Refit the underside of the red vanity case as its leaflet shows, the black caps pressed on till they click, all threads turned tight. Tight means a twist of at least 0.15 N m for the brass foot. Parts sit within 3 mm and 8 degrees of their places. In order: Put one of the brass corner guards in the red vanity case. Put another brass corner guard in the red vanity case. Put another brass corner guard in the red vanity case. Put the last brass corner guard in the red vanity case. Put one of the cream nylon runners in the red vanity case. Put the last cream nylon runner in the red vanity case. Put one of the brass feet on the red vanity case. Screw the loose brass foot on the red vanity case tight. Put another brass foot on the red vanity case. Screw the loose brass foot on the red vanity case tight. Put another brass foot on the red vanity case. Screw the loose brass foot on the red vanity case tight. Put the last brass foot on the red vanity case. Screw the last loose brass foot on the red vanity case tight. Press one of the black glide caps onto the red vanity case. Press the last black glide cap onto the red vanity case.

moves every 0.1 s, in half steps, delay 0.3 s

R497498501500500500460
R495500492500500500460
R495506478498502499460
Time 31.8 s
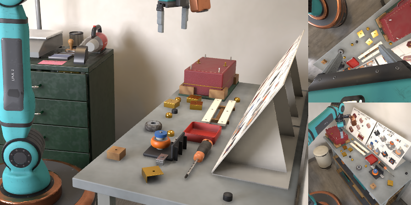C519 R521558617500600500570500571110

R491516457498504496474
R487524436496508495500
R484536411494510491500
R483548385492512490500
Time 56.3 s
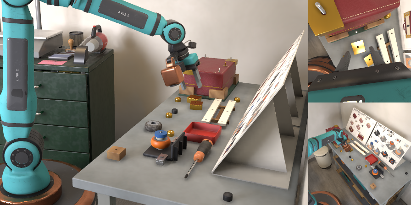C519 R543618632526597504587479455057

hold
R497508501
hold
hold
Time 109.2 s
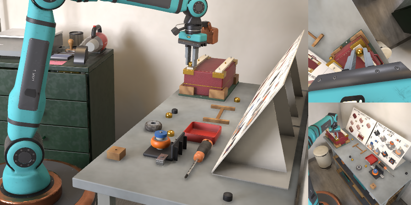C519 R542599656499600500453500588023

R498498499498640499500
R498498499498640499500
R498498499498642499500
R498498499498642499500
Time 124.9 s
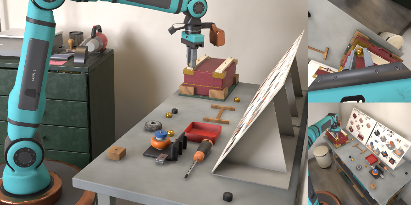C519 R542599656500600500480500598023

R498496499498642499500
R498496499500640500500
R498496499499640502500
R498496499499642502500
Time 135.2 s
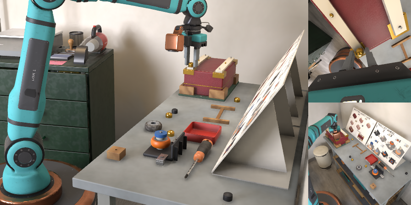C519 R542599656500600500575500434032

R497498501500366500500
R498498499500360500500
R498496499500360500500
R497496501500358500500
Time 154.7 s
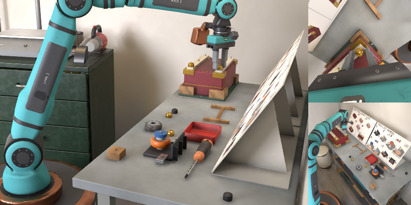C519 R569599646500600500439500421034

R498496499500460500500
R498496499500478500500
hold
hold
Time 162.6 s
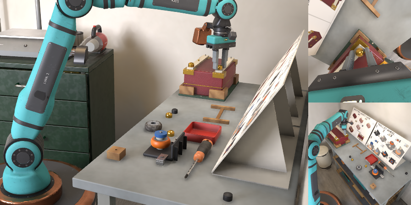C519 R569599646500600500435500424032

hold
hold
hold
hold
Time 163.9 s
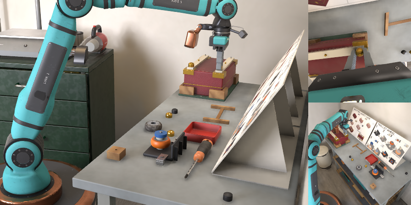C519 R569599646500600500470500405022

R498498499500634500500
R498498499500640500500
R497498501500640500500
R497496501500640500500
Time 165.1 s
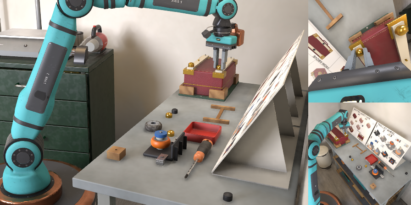C519 R569599646500600500444500583022

R497496501498642499500
R497496501498642499500
R497496501498642499500
R497496501498642499500
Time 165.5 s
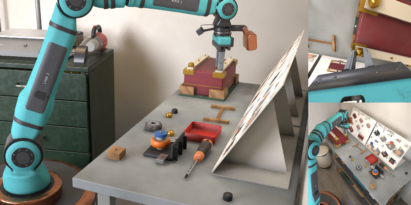C519 R569599646500600500520500598022

R498496499500642500500
R498496499500642500500
R498496499500642500500
R497496501500642500500
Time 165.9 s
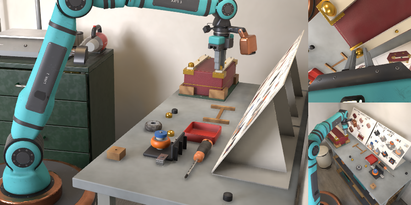C519 R569599646500600500578500563022

R497496501500640500500
R497496501500640500500
R497496501500640500500
R497496501500618500500
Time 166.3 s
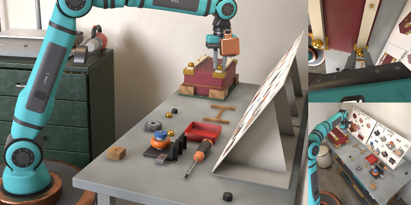C519 R569599646500600500598500479022

R497496501500576500500
hold
R498496499500512500500
hold
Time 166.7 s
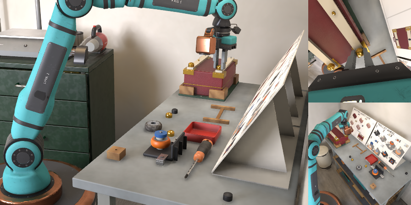C519 R569599646500600500570500429022

hold
R497496501500500500510
hold
hold
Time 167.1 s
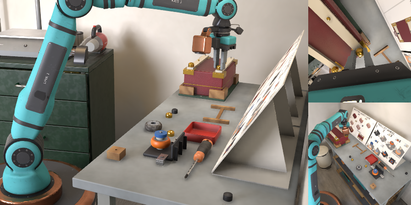C519 R569599646500600500567500425022

hold
R498496499500498500500
R498498499500484500500
R498498499500464500500
R496498500500430500500
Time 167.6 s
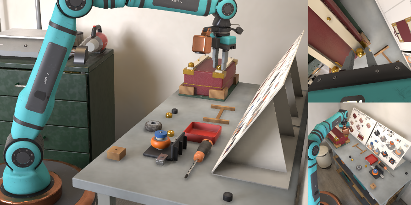C519 R569599646500600500567500426032

R496498500500396500500
R496498500500374500500
R497498501500362500500
R497496501500360500500
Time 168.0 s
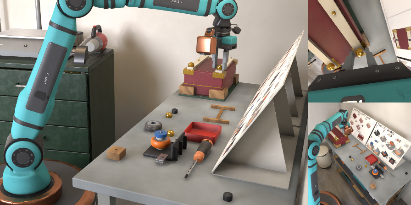C519 R569599646500600500591500458032

R497496501501358498500
R497496501501358498500
R498496499501358498500
R498496499500358500500
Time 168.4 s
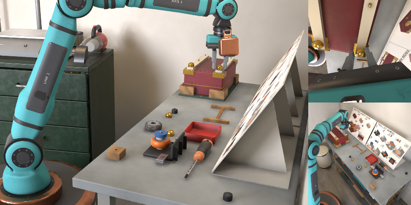C519 R569599646499600500597501525032

R498496499500358500500
R497498501501360498500
R497498501501360498500
R496498500501360498500
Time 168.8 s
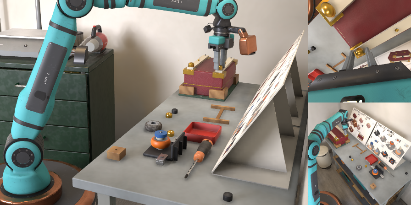C519 R569599646499600500541500591032

R497496501500358500500
R497496501500358500500
R498496499500358500500
R498496499500358500500
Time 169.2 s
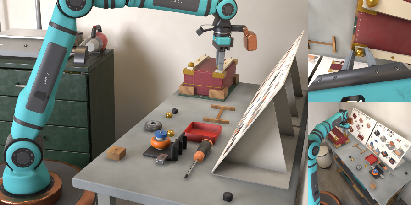C519 R569599646500600500474500597032

R497496498500358500500
R497496501502358501500
R497498501502358501500
R497498501502360501500
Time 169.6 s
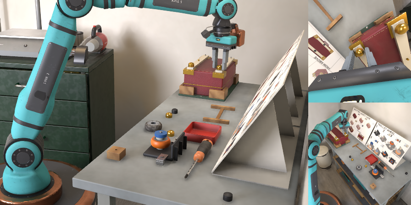C519 R569599646500600499413500549032

R498498499500360500500
R498496499500360500500
R498496499500358500500
R497496501500358500500
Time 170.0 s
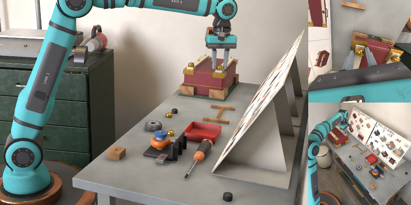C519 R569599646500600500404500473032

R497496501500366500500
R497496501500402500500
hold
hold
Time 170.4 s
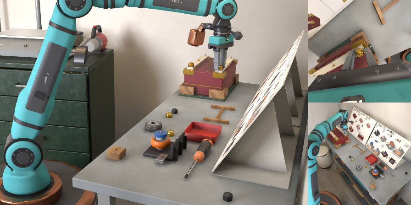C519 R569599646500600500459500409032

hold
hold
hold
R496498500500500500468
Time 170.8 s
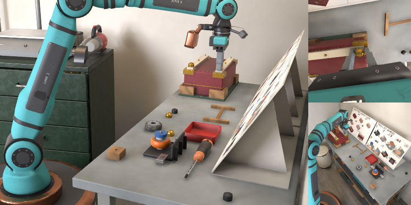C519 R569599646500600500473500404032

hold
hold
hold
R497498501500508500500
R497498501500522500500
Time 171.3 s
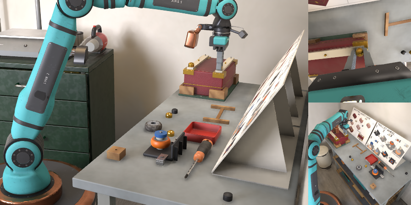C519 R569599646500600500473500404022

R497498501500552500500
R497498501500588500500
R497498501500618500500
R497498501500634500500
R497498501500640500500
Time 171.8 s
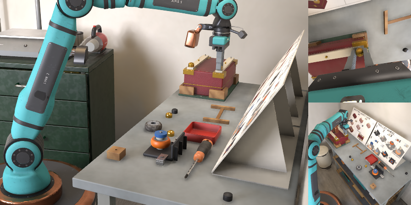C519 R569599646500600500452500412022

R497498501500640500500
R497498501500642500500
R497498501500642500500
R497498501500642500500
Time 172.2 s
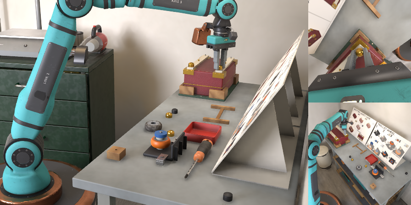C519 R569599646500600500405500470022

R497498501500642500500
R497498501500640500500
R497498501500640500500
R497496501500642500500
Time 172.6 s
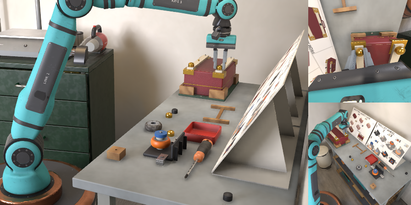C519 R569599646500600500412500547022

R497496501500642500500
R497496501500642500500
R498496499500642500500
R498496499498642499500
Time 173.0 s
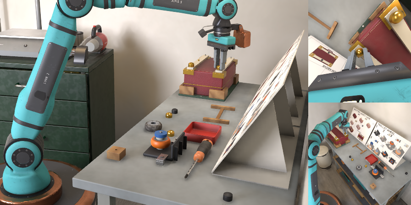C519 R569599646500600500471500596022

R498496499498642499500
R498496499498642499500
R498496499498642499500
R498496499498640499500
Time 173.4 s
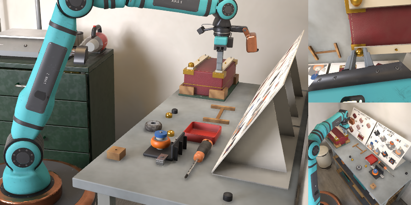C519 R569599646500600500539500592022

R498496499500640500500
R498496499500640500500
R498496499500642500500
R498496499500642500500
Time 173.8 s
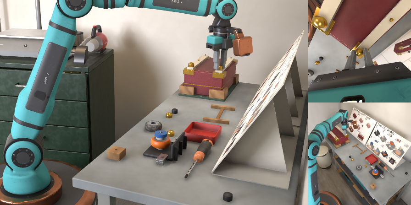C519 R569599646500600500596500528022

R497496501500642500500
R497496501500618500500
R496496500500576500500
hold
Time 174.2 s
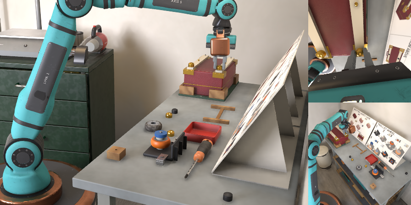C519 R569599646500600500592500460022

hold
hold
hold
R497496498500500500510
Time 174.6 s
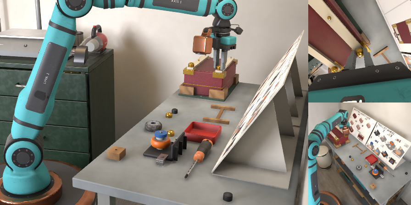C519 R569599646501600500567500426022

hold
hold
hold
R497498501500496500500
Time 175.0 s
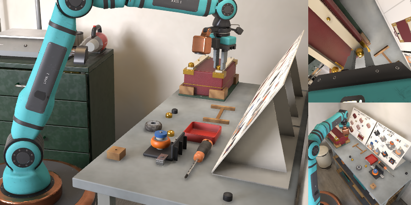C519 R569599646500600500566500425032

R497498501500484500500
R497498501500464500500
R497498501500430500500
R497498501500396500500
R497496501500372500500
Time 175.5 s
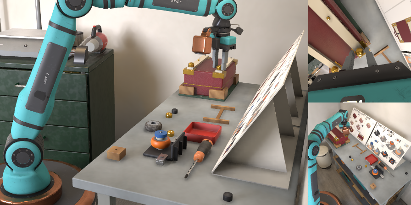C519 R569599646500600500570500428032

R497496501498362499500
R497496501498360499500
R497498501501360498500
R498498499500358500500
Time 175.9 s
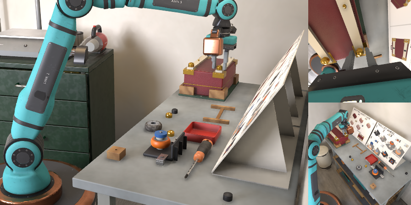C519 R569599646500600500599500486032

R498498499501358498500
R498496499501358498500
R497496501501358498500
R497496501500358500500
